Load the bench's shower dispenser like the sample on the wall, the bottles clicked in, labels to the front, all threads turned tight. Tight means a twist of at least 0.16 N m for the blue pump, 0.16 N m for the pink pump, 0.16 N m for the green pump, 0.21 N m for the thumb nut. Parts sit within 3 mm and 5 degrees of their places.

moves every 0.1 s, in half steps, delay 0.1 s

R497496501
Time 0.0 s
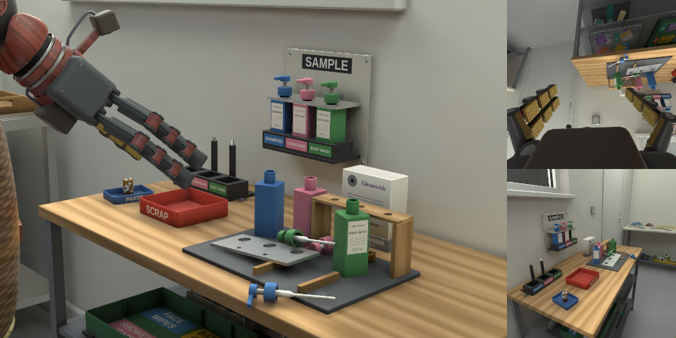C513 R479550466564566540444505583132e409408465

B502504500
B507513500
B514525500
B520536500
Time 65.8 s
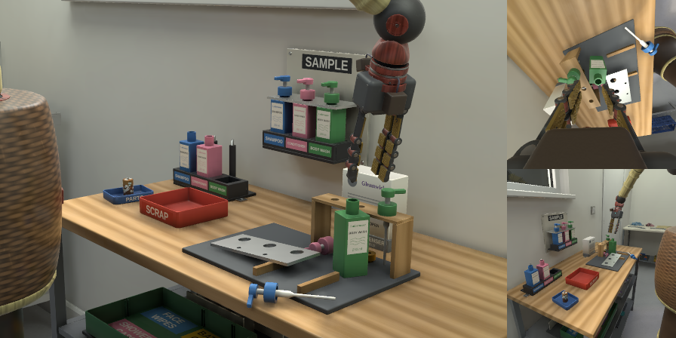C513 R554575571489597524411502454045e475447553

R478476511479432483500
R478476511482434482500
R479482509484438481500
R485502505489456485500
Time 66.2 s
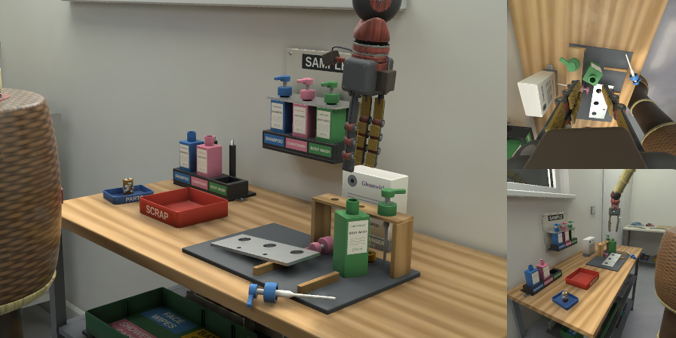C513 R549570573495600505445501417045e470438561

R492522503494478493500
R496520500498492499500
hold
R497496501
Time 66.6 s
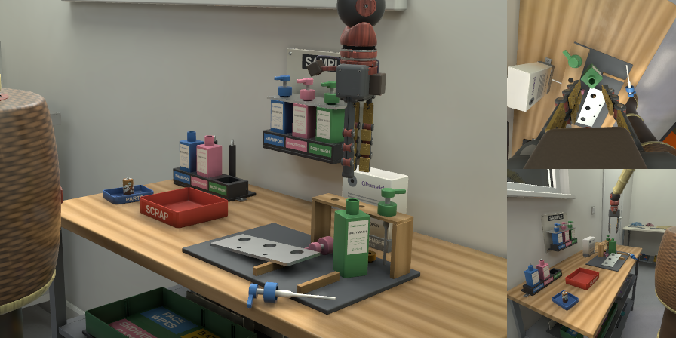C513 R549574573500600501459500409045e469436564

hold
hold
hold
R498518499
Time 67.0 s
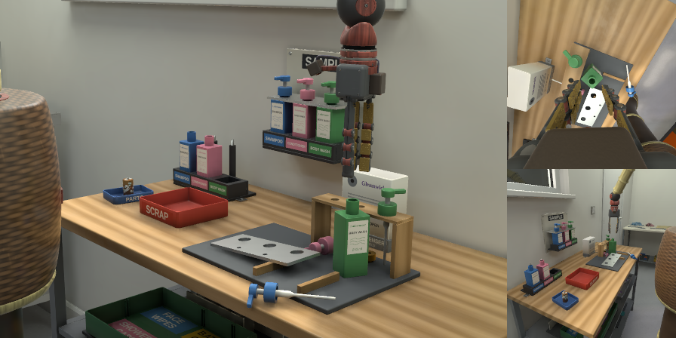C513 R548573574500600501459501409045e469436564

R499540497499502497500
R496556498
R497556501499500497494
R496550500
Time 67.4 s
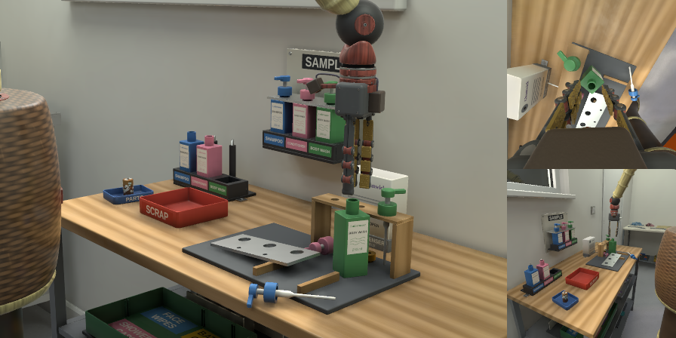C513 R549583573501600500458500409045e471441564

R496534500500500500489
R497518501
R497506501
R497500501
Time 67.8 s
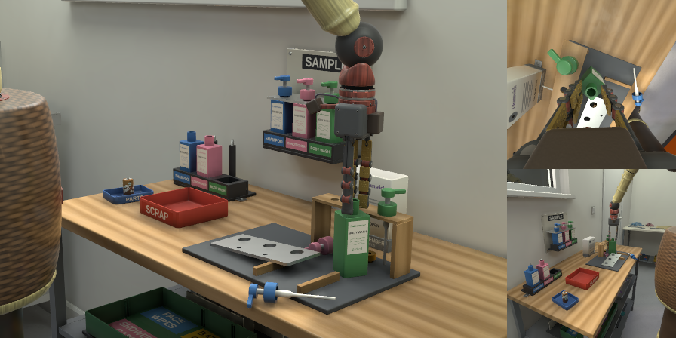C513 R549591573501600500458500409037e474447565

R496498500500500500481
hold
hold
hold
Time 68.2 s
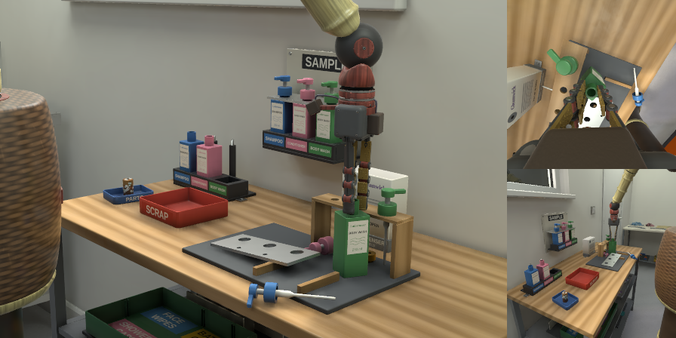C513 R549591573500600500458500409023e475447565

hold
hold
hold
hold
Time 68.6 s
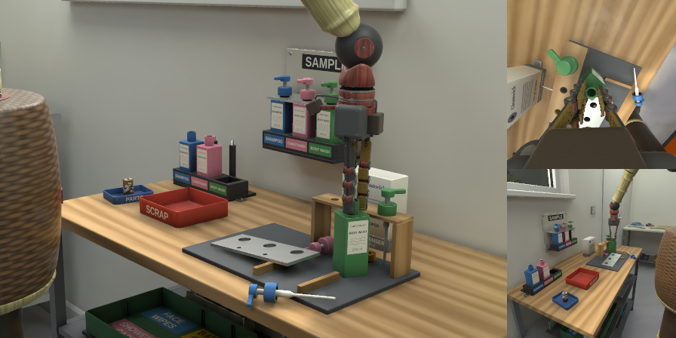C513 R549591573500600500458500409023e475447565

R497492501
R497476501
R497456501
R497444501
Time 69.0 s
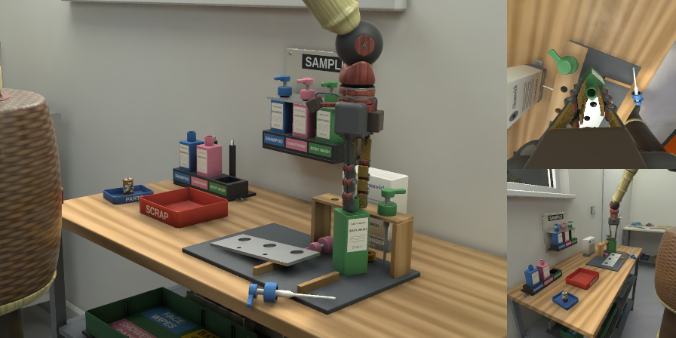C513 R548589573500600500458500409022e474446565

R497448501
R497468501
hold
hold
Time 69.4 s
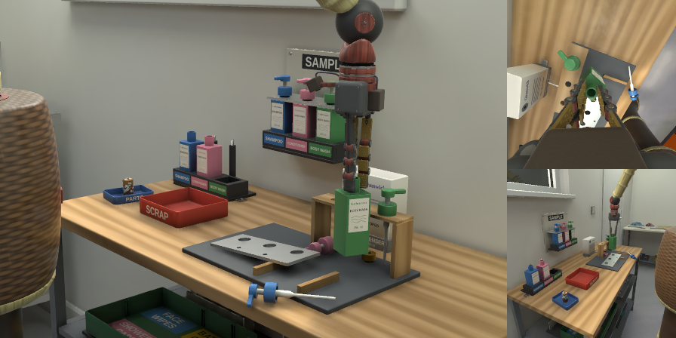C513 R548581573500600500458500409022e471440565

hold
R476486510501504498500
R451476523501510498500
R430468538498514499500
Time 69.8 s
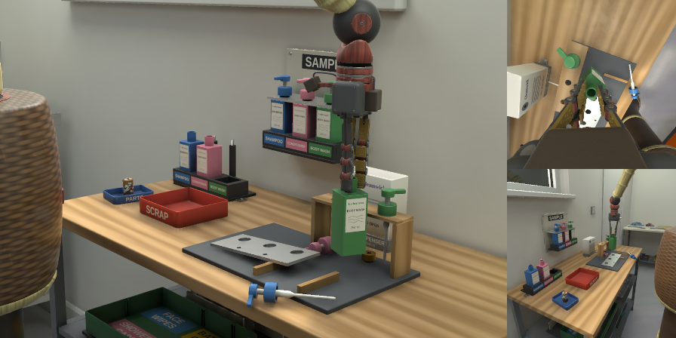C513 R544580575501600500455501411022e468436566

R418466551499518502500
R418468562499522502500
R423472570499522502500
R429478577501522503500
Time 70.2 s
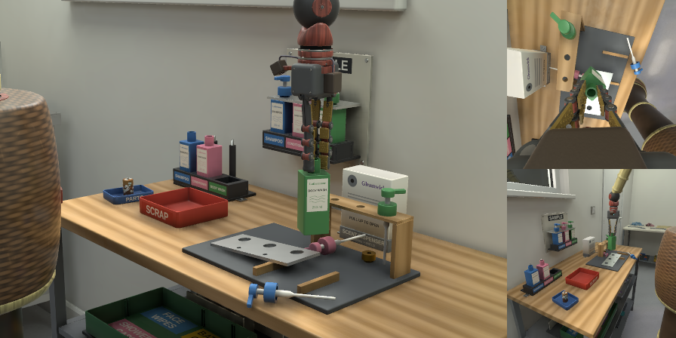C513 R527574588502600499442500419022e459425573

R433480583502524501500
R436482586502524501500
R437484589502524501500
R442488593502524501500
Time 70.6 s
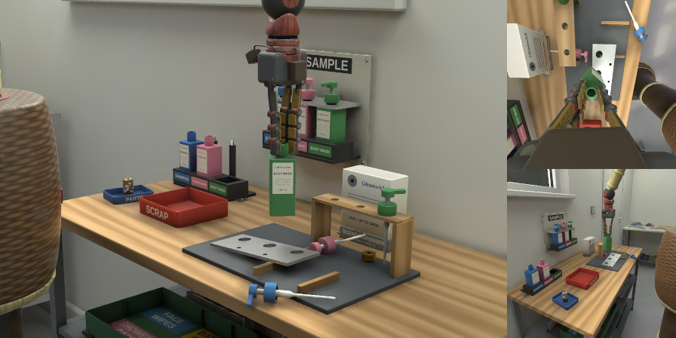C513 R515571604501600500430501429022e453421581

R446490595502524501500
R448490593502524501500
R451490592502524501500
R453492593502524501500
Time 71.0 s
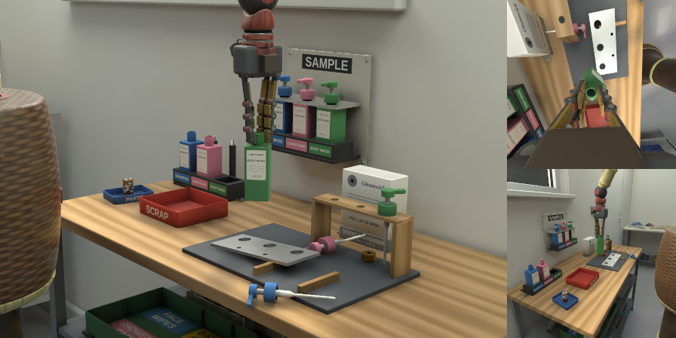C513 R502570628501600500417501445022e444419595

R457494595502524501500
R458494595502524501500
R462496597502524501500
R464498598502522501500
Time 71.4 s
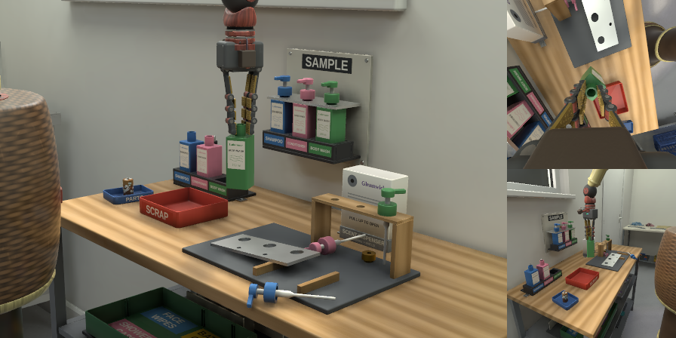C513 R493569647501600500409501459022e440420603

R467498597502522501500
R470500598502524501500
R472500599503524499500
R476504600503522499500
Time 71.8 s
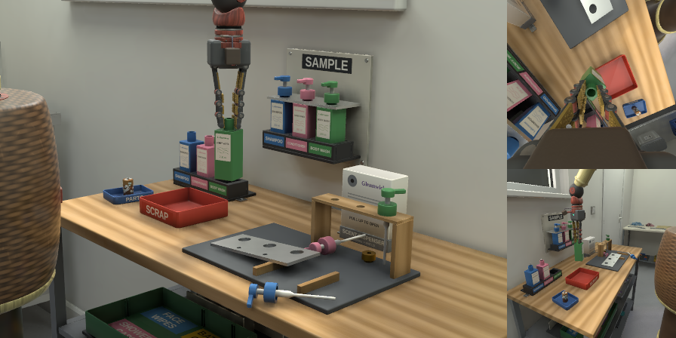C513 R486570669500600500403500476022e436425615

R480506600502522501500
R489510601502522501500
R497512601503520499500
R505516597503518499500
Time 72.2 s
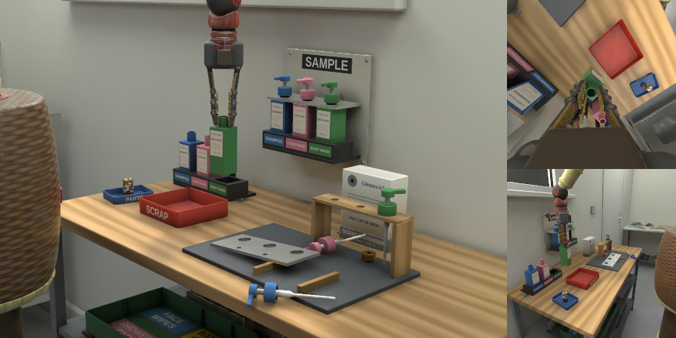C513 R483573692500600500400500493022e433434627

R509518588503516499500
R509520567503512499500
R506520539503508499500
R503510514
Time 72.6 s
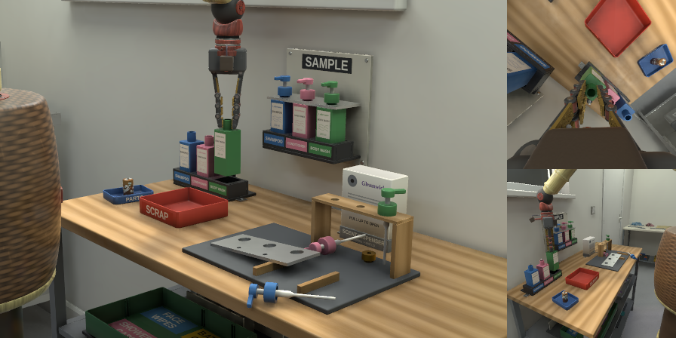C513 R484579710500600500400500503022e434448637

hold
hold
hold
hold
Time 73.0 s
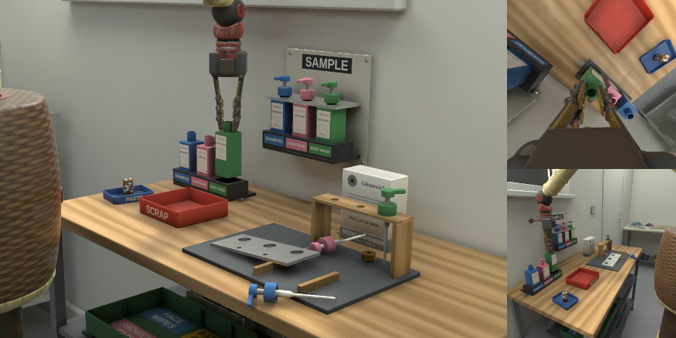C513 R485579711501600501400500504022e434451638

hold
hold
R500494494
hold
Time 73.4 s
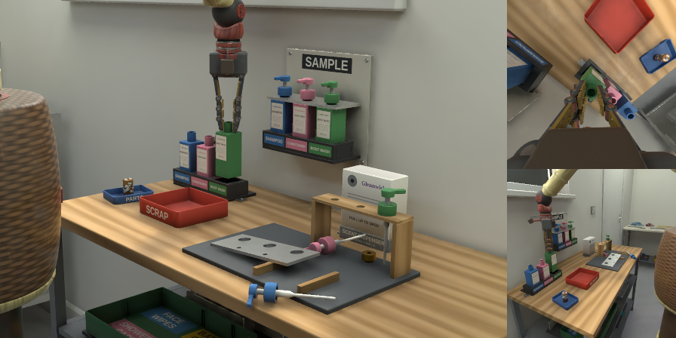C513 R485580711501600501400501504022e434451638

hold
R499494497
hold
R497496497500502500500
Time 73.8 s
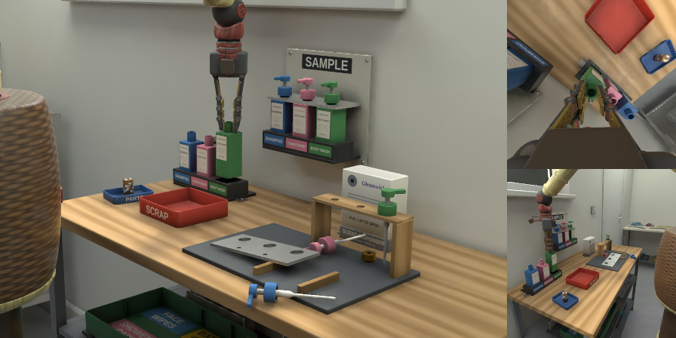C513 R485580711501600501400500504022e434451638

R496500494
R495502491
R497500492
R498498495
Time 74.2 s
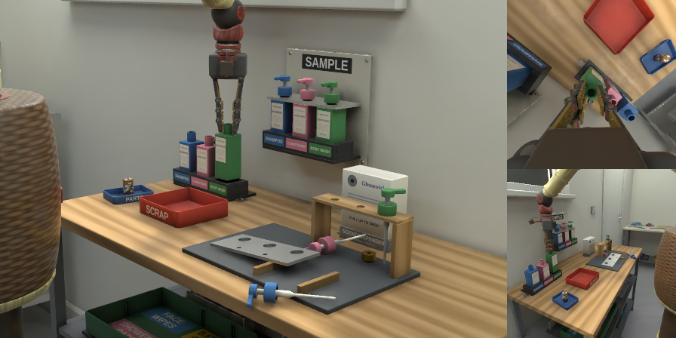C513 R484581710500600501400500505022e434451638

R499500497
R499504497
R499506497
R498506495
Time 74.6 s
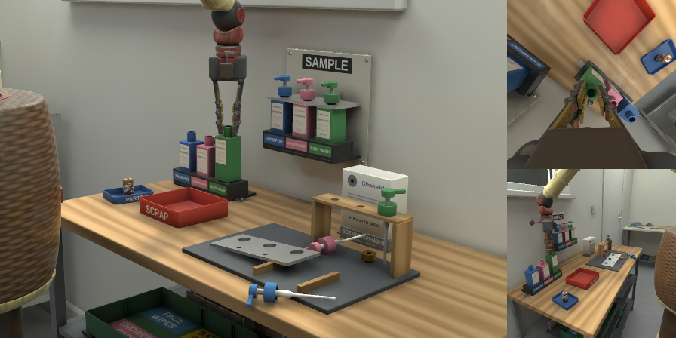C513 R485583710500600501400500505022e435452639

R498504495
hold
hold
hold
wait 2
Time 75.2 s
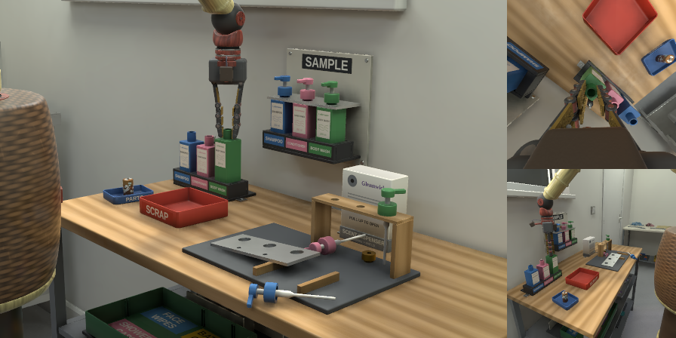C513 R484584710500600501400500505022e435453639

hold
R498492495
hold
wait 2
R499508497
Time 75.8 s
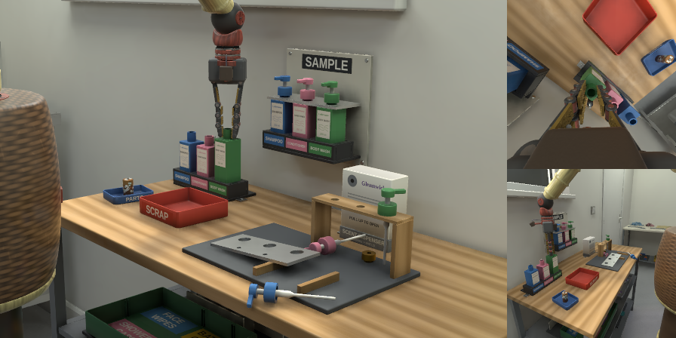C513 R484584710501600501400500505022e435452639

R499522497
R497528497
R499520497
R499514497
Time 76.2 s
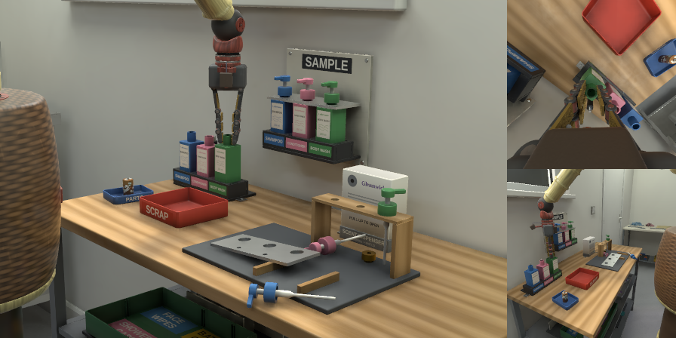C513 R484589710500600501400500505022e435456640

R498512495
R498510495
R498516495
R498524495
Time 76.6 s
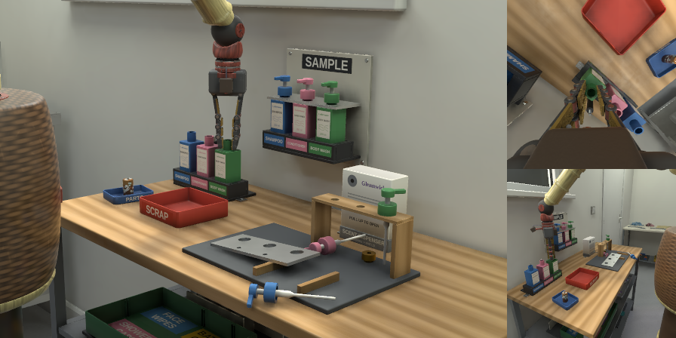C513 R484591710501600501400501505022e436458641

R498530495
hold
R497528497
hold
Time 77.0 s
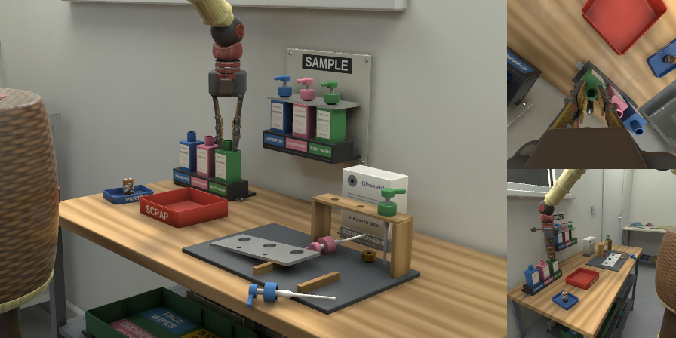C513 R484592710501600501400501505022e436460641

hold
R497514497
R497504497
R497498497
